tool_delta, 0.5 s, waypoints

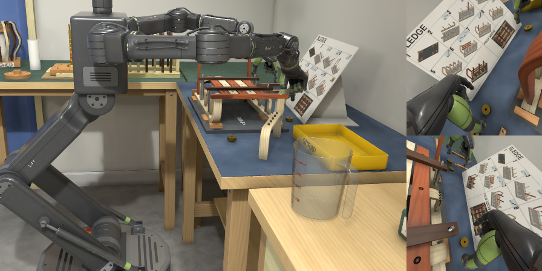R 305 347 1415, 2 100 -2, 53 1 84, 48, tips 15 4 123, 16 90 126, 6 43 74, -10 40 66, -21 39 60. L 272 344 1762, 0 100 -1, -92 0 39, 49, tips 15 -5 123, 15 -93 125, 6 -44 75, -10 -40 66, -21 -39 59. Base. Camera 1264, 1 33 95, 100 -4 0

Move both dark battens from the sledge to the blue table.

R540482448499501471477t501514484i501484482m500500501r500500499l500500500 L566477428500500429475t501485483i501520482m500500500r500500500l500500500 B500500500
